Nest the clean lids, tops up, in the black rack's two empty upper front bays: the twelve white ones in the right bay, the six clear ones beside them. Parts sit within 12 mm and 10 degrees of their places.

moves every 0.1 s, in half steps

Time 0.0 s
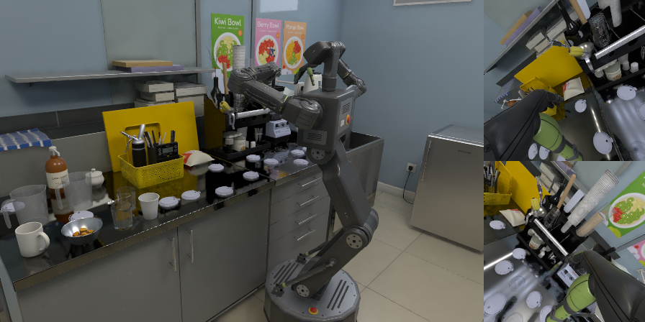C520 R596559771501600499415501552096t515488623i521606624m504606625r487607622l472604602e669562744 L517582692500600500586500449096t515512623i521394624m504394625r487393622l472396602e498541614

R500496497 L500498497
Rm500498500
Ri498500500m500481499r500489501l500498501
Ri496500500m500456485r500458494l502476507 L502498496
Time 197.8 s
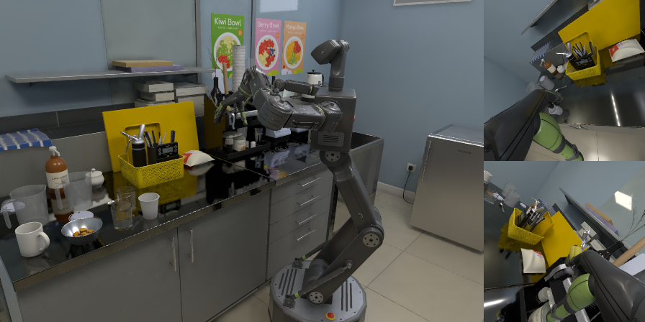C520 R512597752466594505406466491065t515492624i515600626m506543574r490540566l478539559e629570754 L489582592501600500596499473096t515512623i521394624m504394625r487393622l472396602e528556516

B530558506
B532560506
B533562506
B533564507
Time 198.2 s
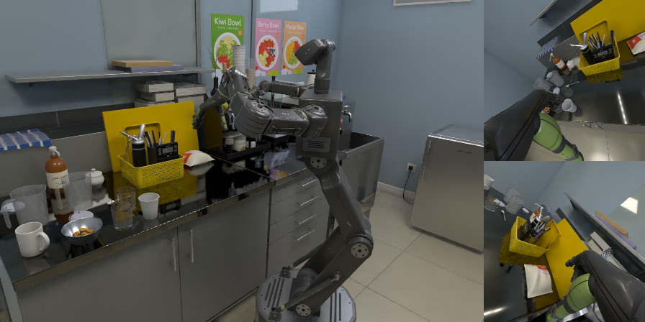C520 R489597728466594504407466489065t515492624i515600626m506543574r490540566l478539559e606570733 L468582568501600500597499475096t515512623i521394624m504394625r487393622l472396602e510556493

R500498497 B533565507
B534565507
B535566506
B535566507
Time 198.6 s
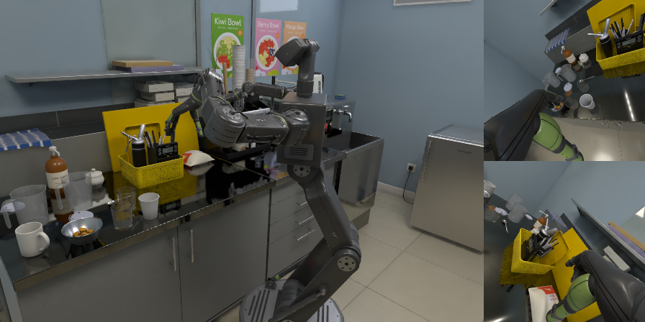C520 R465597702465594504407466487065t515492624i515600626m506543574r490540566l478539559e582570709 L447582542500600500597500477096t515512623i521394624m504394625r487393622l472396602e491556468

B535566507
B535566507
B534566506
B534566506
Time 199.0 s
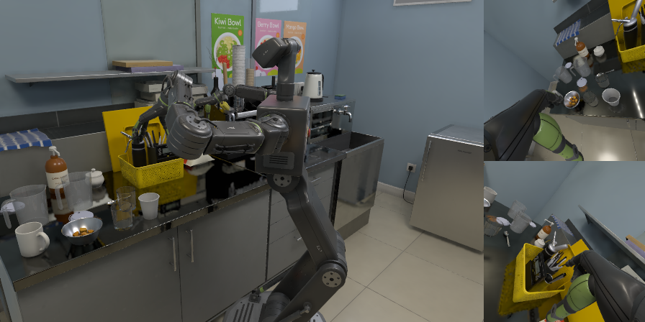C520 R440598675465594503407466485065t515492624i515600626m506543574r490540566l478539559e558570685 L426582515501600500598499479096t515512623i521394624m504394625r487393622l472396602e471556442

B534564507
B533562507
B532561506
B531559506
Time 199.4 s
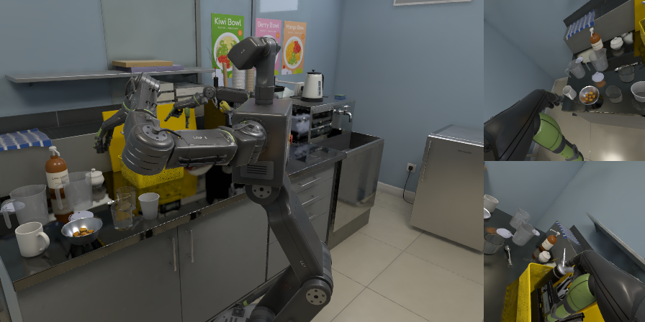C520 R418597650465594502407466483065t515492624i515600626m506543574r490540566l478539559e535570662 L407582489501600500598499481096t515512623i521394624m504394625r487393622l472396602e453556417

B530558506
B528555506
B527552505
B526549505
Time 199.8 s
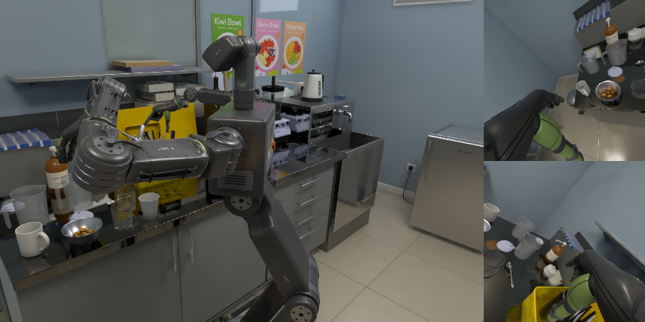C520 R399597627465594502408466482065t515492624i515600626m506543574r490540566l478539559e516570641 L391582466501600500598499483096t515512623i521394624m504394625r487393622l472396602e438556394

B525546505
B523543504
B521540504
B519536504
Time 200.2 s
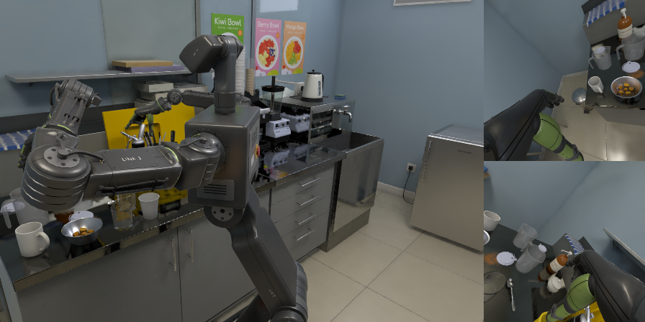C520 R385597609465594501408466480065t515492624i515600626m506543574r490540566l478539559e500570624 L379582448501600500599499484096t515512623i521394624m504394625r487393622l472396602e426556376

B517532503
B515529503
B513525502
B511521502
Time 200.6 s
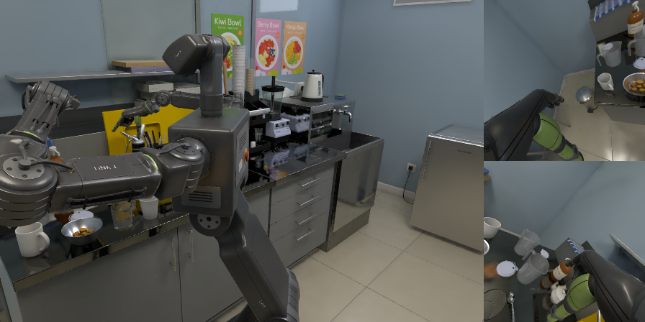C520 R376597598465594501408466480065t515492624i515600626m506543574r490540566l478539559e490570612 L371582436501600500599499485096t515512623i521394624m504394625r487393622l472396602e419556364

B509516502
B506512502
B504508501
hold
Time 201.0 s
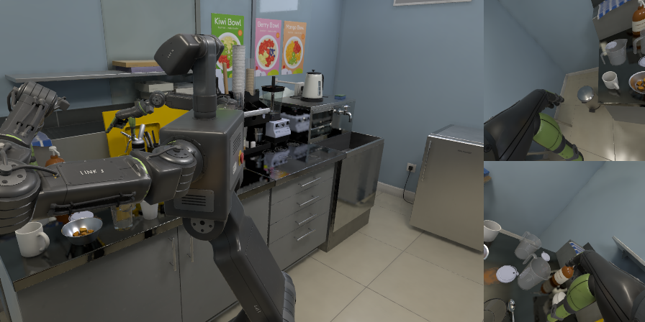C520 R372597593465594501408466479065t515492624i515600626m506543574r490540566l478539559e486570607 L368582432501600500599499485096t515512623i521394624m504394625r487393622l472396602e415556359

hold
hold
hold
hold
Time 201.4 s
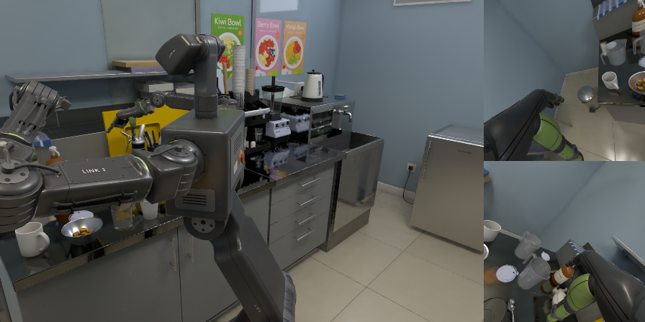C520 R372597594465594501408466479065t515492624i515600626m506543574r490540566l478539559e486570607 L368582433500600500599500485096t515512623i521394624m504394625r487393622l472396602e415556359

hold
hold
hold
hold
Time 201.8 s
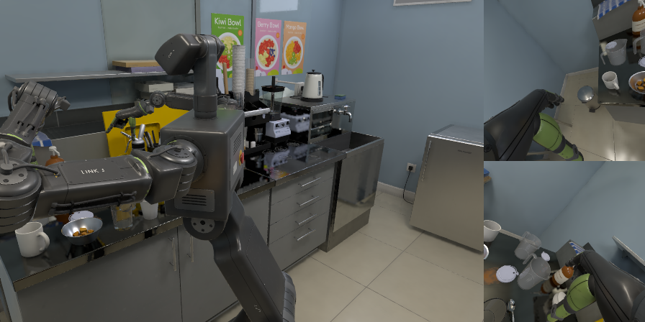C520 R372597593465594501408466479065t515492624i515600626m506543574r490540566l478539559e486570607 L368582432501600500599499485096t515512623i521394624m504394625r487393622l472396602e415556359

R495496491503494500500t500497499i500505498
R485496481504488499500t500496499i500506498
R473498468509480497500
R462502459513472496500
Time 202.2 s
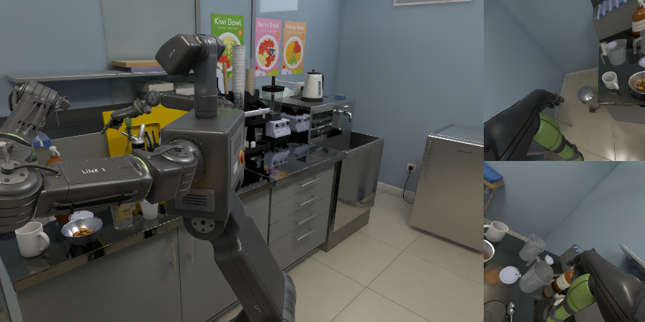C520 R368598589466594501411469467070t515488623i515603625m506543574r490540566l478539559e480571607 L368582432500600500599500485096t515512623i521394624m504394625r487393622l472396602e415556359

R456504453516468496500
R456506451516468496500
R455506449516468496500
R455504449516466496500
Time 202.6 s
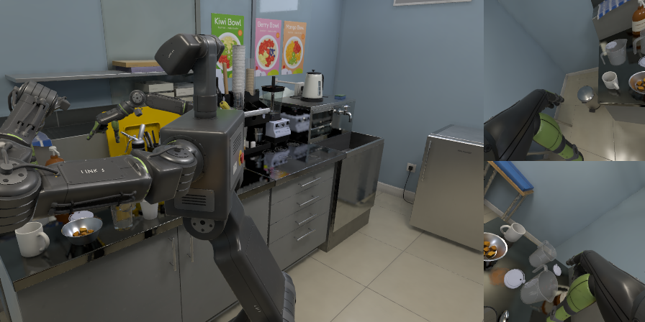C520 R357599579469595504421477443071t515488623i515604624m506543574r490540566l478539559e465574605 L368582432501600500599499485096t515512623i521394624m504394625r487393622l472396602e415556359

R456504451516466496500
R458506452516468496500
R459510456516468496500
R462514459516466496500
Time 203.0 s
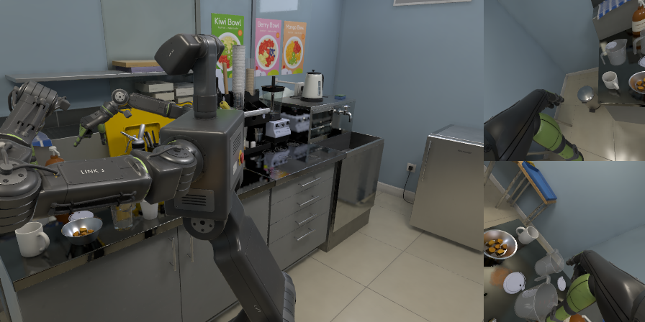C520 R348602569471595508438487423071t515488623i515604624m506543574r490540566l478539559e448576600 L368582432501600500599499485096t515512623i521394624m504394625r487393622l472396602e415556359

R466518461516466496500
R468522464516468496500e442496464
R471536467514472498500
R471550467511478497500
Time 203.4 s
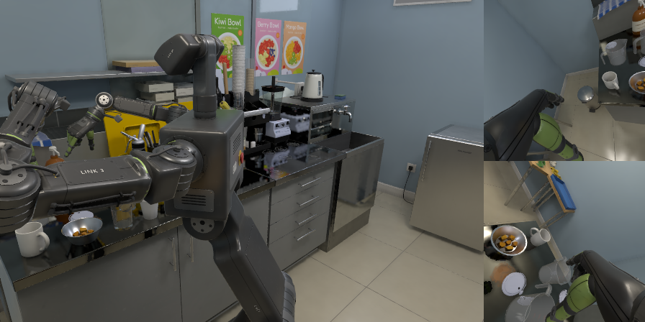C520 R340609561471595511457498410071t515488623i515604624m506543574r490540566l478539559e436576592 L368582432501600500599499485096t515512623i521394624m504394625r487393622l472396602e415556359

R474574472507488499500
R481592480
R490606490
R499608499e500544489
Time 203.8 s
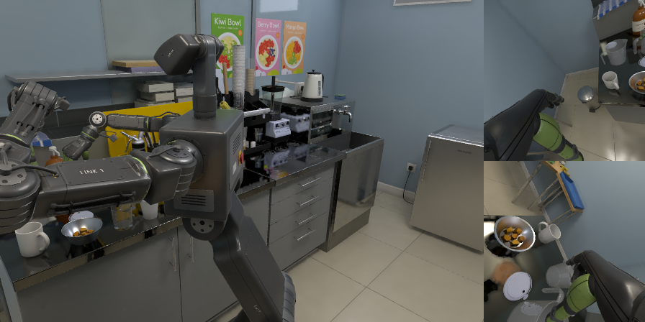C520 R336630558471595512460500408071t515488623i515604624m506543574r490540566l478539559e431585587 L368582432501600500599499485096t515512623i521394624m504394625r487393622l472396602e415556359

R503604500e500540489
R503596500
R501574499
R503548500
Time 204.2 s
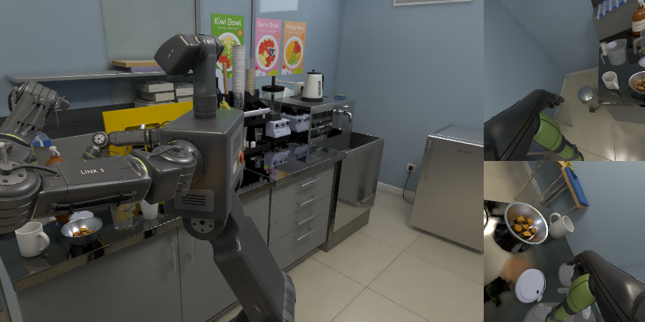C520 R336649558471595512460499408071t515488623i515604624m506543574r490540566l478539559e431593585 L368582432501600500599499485096t515512623i521394624m504394625r487393622l472396602e415556359

R501520499
R503504500
hold
hold
hold
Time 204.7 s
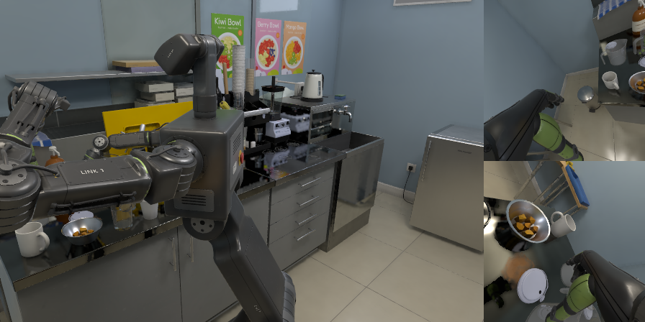C520 R337651558471595512460499408071t515488623i515604624m506543574r490540566l478539559e432594584 L368582432501600500599499485096t515512623i521394624m504394625r487393622l472396602e415556359

hold
hold
R501496501
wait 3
R501514499
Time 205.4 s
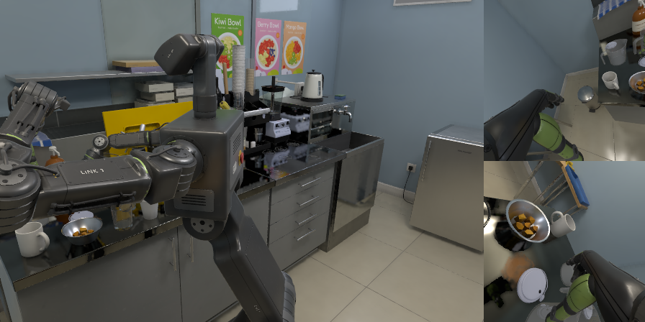C520 R336650558471595512460499408071t515488623i515604624m506543574r490540566l478539559e431594584 L368582432501600500599499485096t515512623i521394624m504394625r487393622l472396602e415556359

R501536499501500501500
R501568499
R499588499501500504500
R501586499
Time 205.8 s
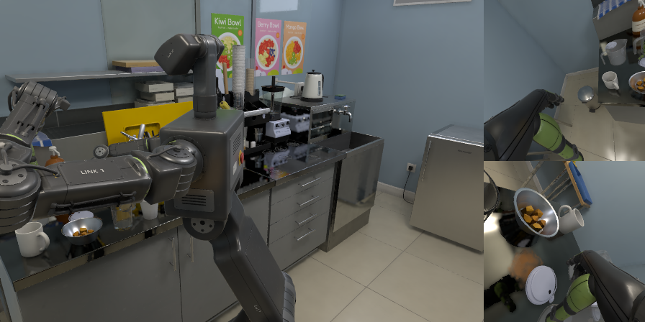C520 R336664558470594513460499408071t515488623i515604624m506543574r490540566l478539559e431601580 L368582432501600500599499485096t515512623i521394624m504394625r487393622l472396602e415556359

R501568499503502503500
R501548499
R503532500
R503514500
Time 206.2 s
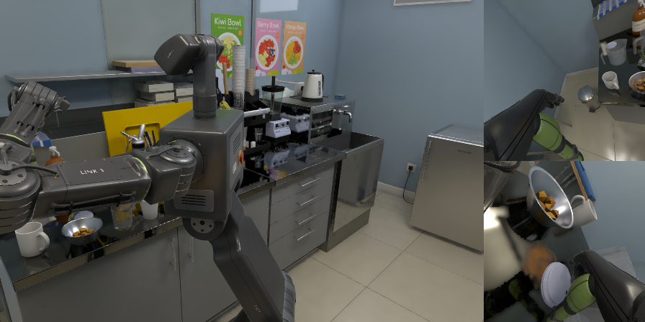C520 R336676558469594514459500409071t515488623i515604624m506543574r490540566l478539559e430607575 L368582432501600500599499485096t515512623i521394624m504394625r487393622l472396602e415556359

hold
hold
Ri501503499
Rt500505502i500495501
R501496501t500512501i500488501
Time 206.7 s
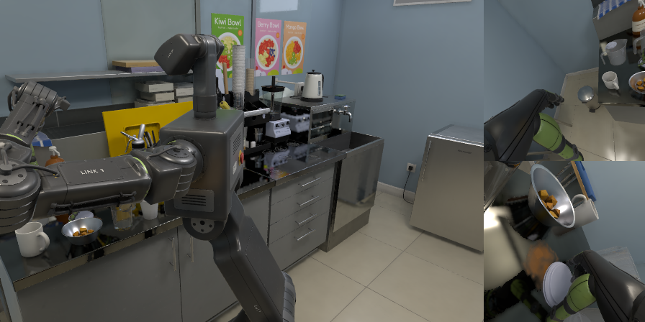C520 R336676557469594514459500409067t515489624i515600625m506543574r490540566l478539559e429607575 L368582432501600500599499485096t515512623i521394624m504394625r487393622l472396602e415556359

R501494501499498501500i500488500
Rt500512500i500491499
Rt500501500i500502500
Rt501501501i500497502m500500499r500500499l501500499
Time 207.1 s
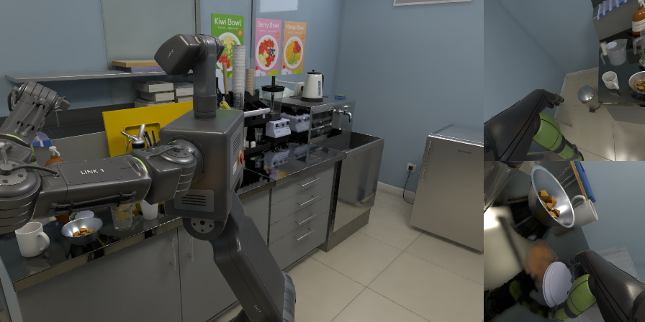C520 R336676558468594513460499408058t514496624i514596625m506543574r490540566l478539559e429607575 L368582432501600500599499485096t515512623i521394624m504394625r487393622l472396602e415556359

Ri501495502m500500497r500500497l501500497
R503494500t502504501i501492501
R503484500m500500497r500500497l500500497e498488507
R503468500t500506501i500495500m500500497r500500497l500500498
